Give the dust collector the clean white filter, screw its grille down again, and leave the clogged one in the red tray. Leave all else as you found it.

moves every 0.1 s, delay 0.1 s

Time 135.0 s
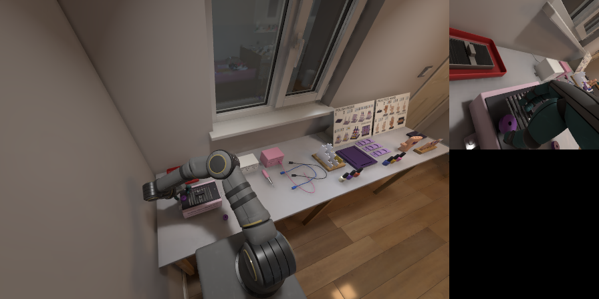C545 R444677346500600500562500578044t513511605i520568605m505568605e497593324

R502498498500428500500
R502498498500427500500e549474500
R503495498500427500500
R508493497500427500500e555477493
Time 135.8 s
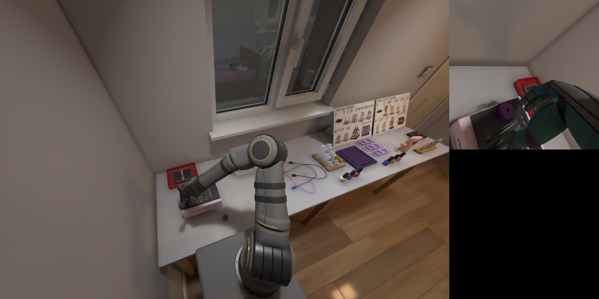C545 R451675343500600501423500564044t513511605i520568605m505568605e527575320

R573499477499428500500
R575499477498428500500
R575499478498428499500e508492488
R575501479498428499500e504499497
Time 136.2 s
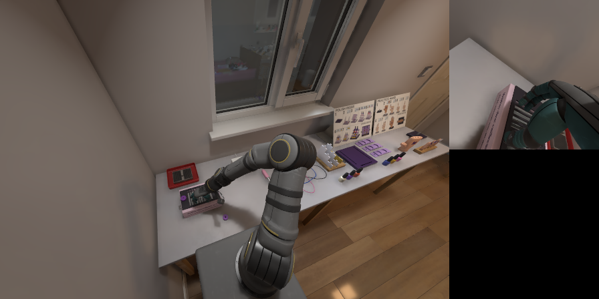C545 R472675335499600502400499492044t513511605i520568605m505568605e537567311

R570506481498428499500
R562514484499429499500
R546526489499434498500
R530536494499441498500
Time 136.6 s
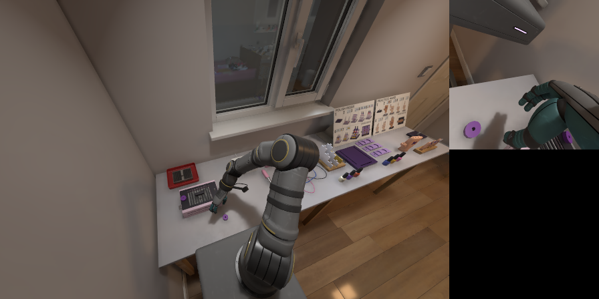C545 R493677328499600501433500425044t513511605i520568605m505568605e539568311

R516537498499453498500
R508533500500465499500
R503521501500479499500
R501512501
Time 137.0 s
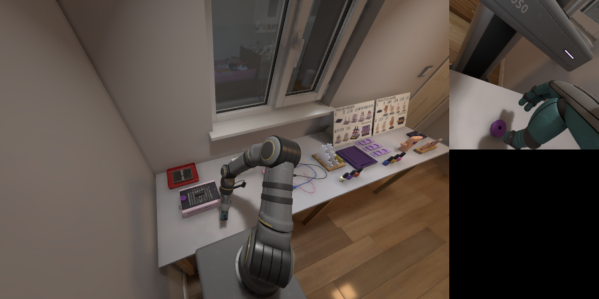C545 R499688327499600500478499403044t513511605i520568605m505568605e535577320

hold
R500501501
hold
hold
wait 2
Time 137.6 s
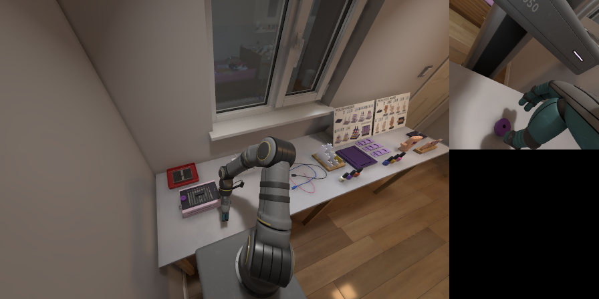C545 R499690327500600500483500401044t513511605i520568605m505568605e534579323

R499500500
hold
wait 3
R500508501t500502500i500499500m500499500
R499516501t500509499i500496500m500496500
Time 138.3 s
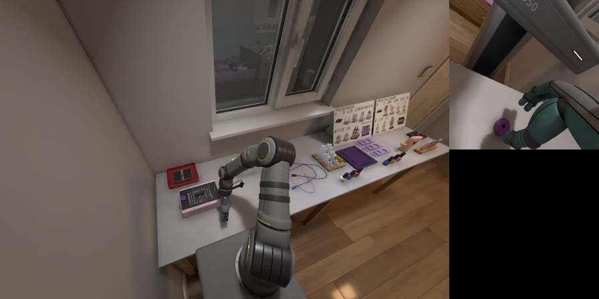C545 R499690327500600500483500401044t513511605i520568605m505568605e533579323

R499522501t500503500i500499500m500499500
R499523501t500509499i500495500m500496499
R499521501t500497500i500500501m500500501
R499518500t500501500i500498500m500498500
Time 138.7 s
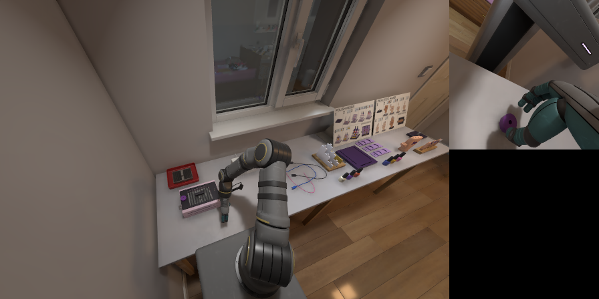C545 R498696327500600499483500401034t513518604i520565605m505565605e533584325

R500516500t500502501i500495500m500496501
R500514500i500493500m500495500
Rt500504500i500494500m500495500
R500505500t499505500i500494500m500494500
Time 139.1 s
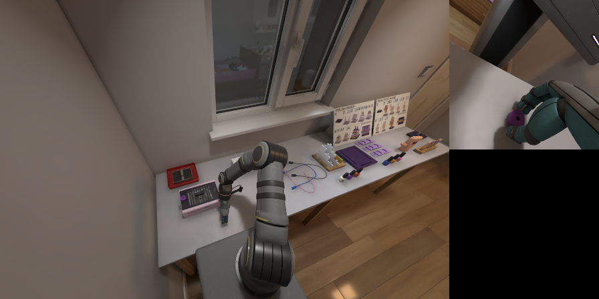C545 R498701327500600499483499401028t513519605i520560606m505561606e532588328

Rt499505500i500493500m500495500
Rm500495500
Rt500504499i500498499m500498499
Rt501512497i499495498m500495498
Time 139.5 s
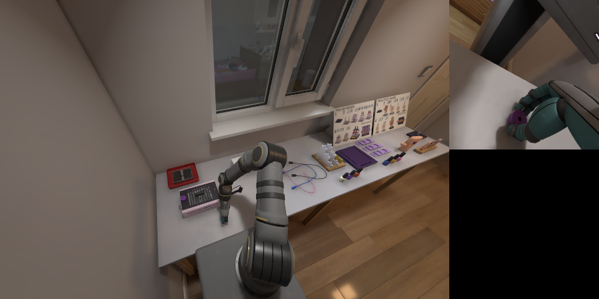C545 R498702327500600500483500401022t512521605i520555606m505557606e532589328

Rt502519494i498493497m500492497
Rt502519493i498491497m500491496
Rt502520493i499490497m500490496
Rt502519494
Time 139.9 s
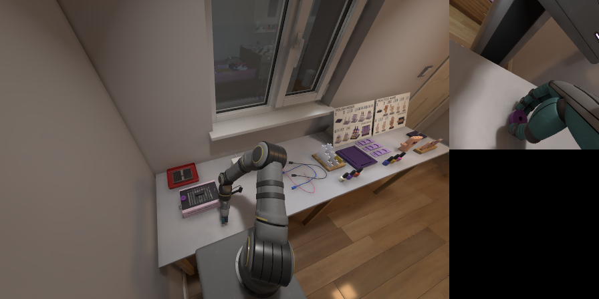C545 R498702327500600500483500401020t513523604i520555605m505557605e532589328

R500498501
R500490501500499500500i498490497
R499480502500497500500
R498464504500495500500
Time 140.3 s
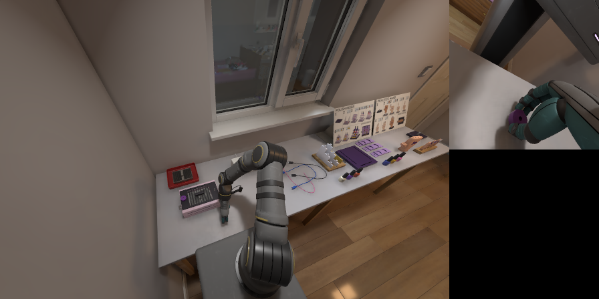C545 R498701327500600500484500401020t513523604i521554605m506557605e532588328

R497451506500492500500
R496442510500490500500
R494440514500488500500
R489449525500487500500
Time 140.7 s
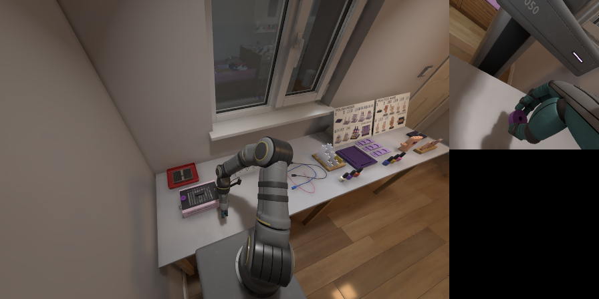C545 R497687329500600500492500400020t513523604i520554605m506557605e532580323

R483462536500487500500
R476478549499487500500
R473489557499487500500
R473496557499488500500
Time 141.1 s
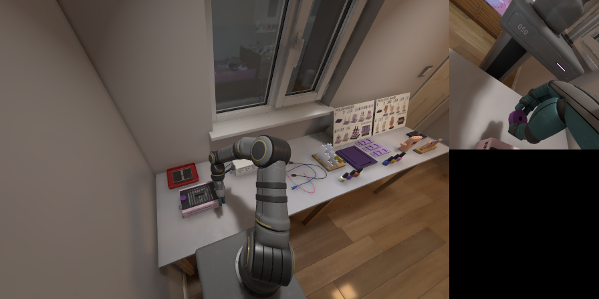C545 R492675341500600500505500400020t513523604i520554605m506557605e529576321

R475499552500490500500
R481502540501492500500
R487504529501494500500
R493504516
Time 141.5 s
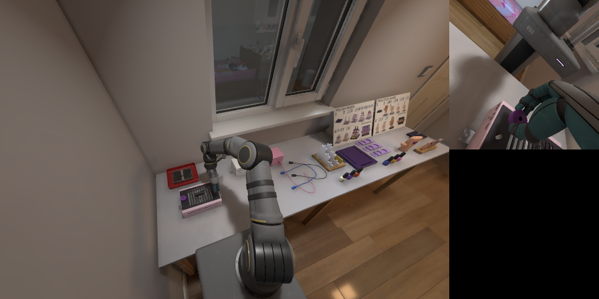C545 R485675356500600499516499401020t513523604i520554605m506557605e521588328

R497503508
hold
hold
hold
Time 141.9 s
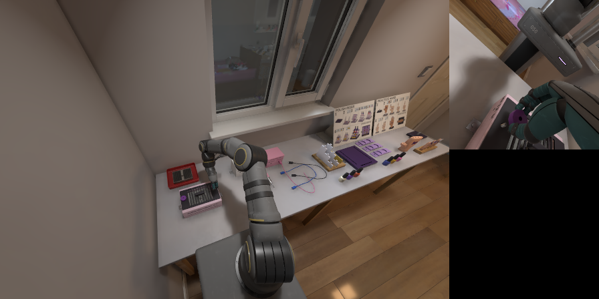C545 R484676359500600500518500402020t513523604i520554605m506557605e518592329

R501505500
R501510500
R501514500
R500514500
R500512500
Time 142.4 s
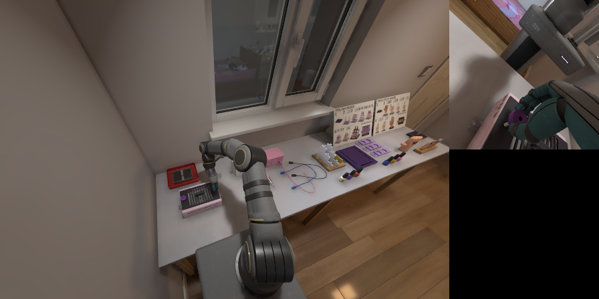C545 R484678359500600500518500402020t513523604i520554605m506557605e518593330

R500509500
R501507500
R501506500
hold
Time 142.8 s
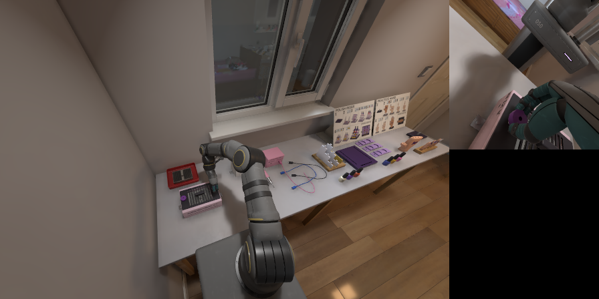C545 R484682359500600500518500402020t513523604i520554605m506557605e517595331

R500503500
R500501500
hold
hold
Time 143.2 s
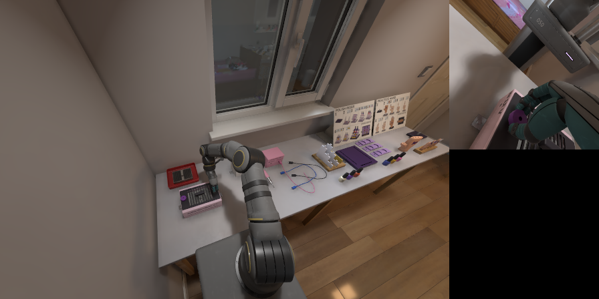C545 R484683359500600500518500402020t513523604i520554605m506557605e517596331

R500501500
R501503500500504500500
R501504500500523500500
R501503500500545500500
R500501500500564500500t503520493
R500500500500574500500
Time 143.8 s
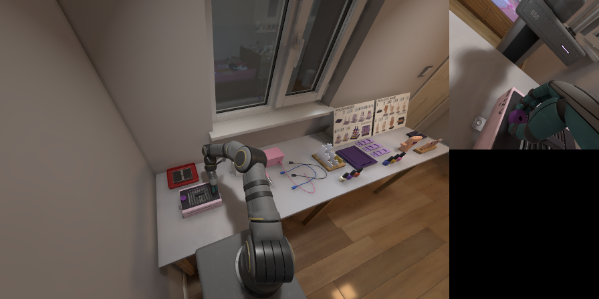C545 R484683359500600500501500400020t513523604i520554605m506556605e520595331

R500500501500578501500
R500500501500579501500
R500500501500580501500
R500500501499580501500
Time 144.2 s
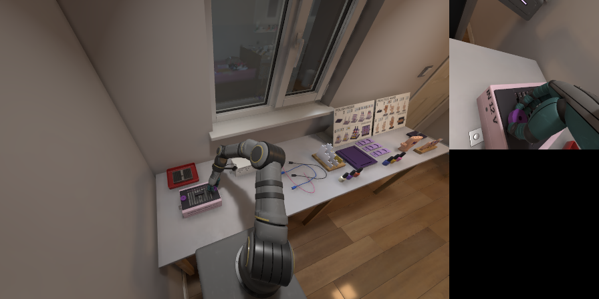C545 R484683359500600501430501428019t515523604i521554605m506556605e532588328

R500500502499579501500
R500500502499579501500t500520494m499491497
R500500502500578500500
R501501501500578499500
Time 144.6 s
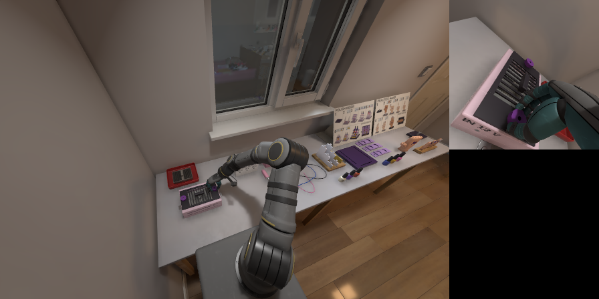C545 R483683359499600500400499504020t516522604i520554605m506555605e542578320

R502501501500578499500t498521494i499492498m499494498e531515496
R502501501500578499500
R502501501500579500500e506531518
R502501502500579500500
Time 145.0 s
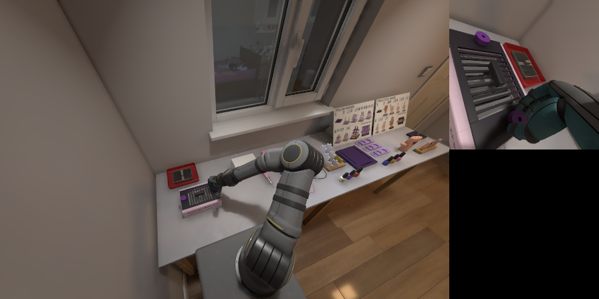C545 R483683359500600500436500577019t514522605i521553605m505555605e550579317

R502501502501579500500t500520493m500492497e470530530
R501501502501578499500
R501501501501578499500e454532528
R501501501501578499500
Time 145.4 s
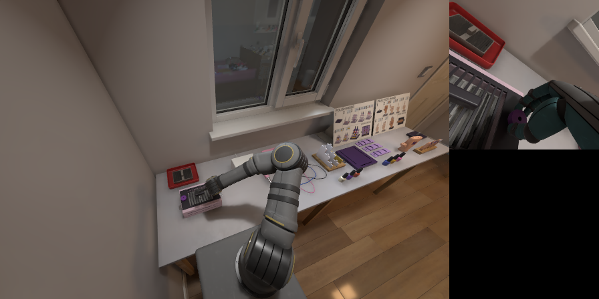C545 R484683359499600499514501599020t514522605i521553605m505555605e545588325

R501501501500579499500e457536520
R501501500500579499500
R501501500499579499500
R501501500499578499500e468525507
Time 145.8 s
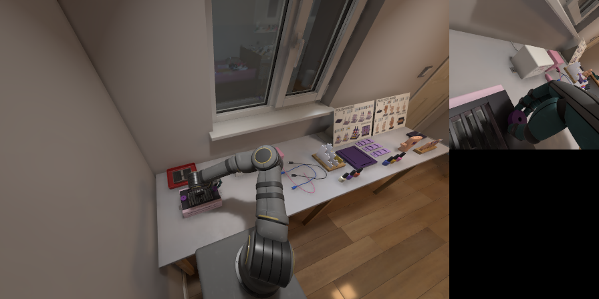C545 R484683359499600500583501556020t513522605i521553605m505555605e532598331

R500501500499578499500e472516503
R500501500500578500500
R499501500500579500500
R499501500500579500500
